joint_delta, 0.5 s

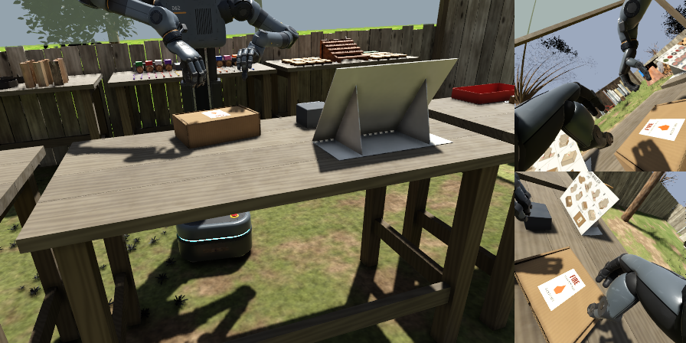R joints 90 52 -94 102 85 -40 31, 596 -2 1067, -14 1 -99, 72 69 -9, 44, tips 17 17 124, 26 77 125, 6 77 125, -15 77 121. L joints -29 57 -1 144 165 22 -116, 459 183 1068, 72 -20 -67, -64 17 -74, 44, tips 17 -16 124, 26 -76 125, 6 -77 124, -15 -77 121. Torso joints 765. Base. Camera 1875 62 1249, -91 10 -39, 13 99 -4

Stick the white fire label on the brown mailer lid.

done
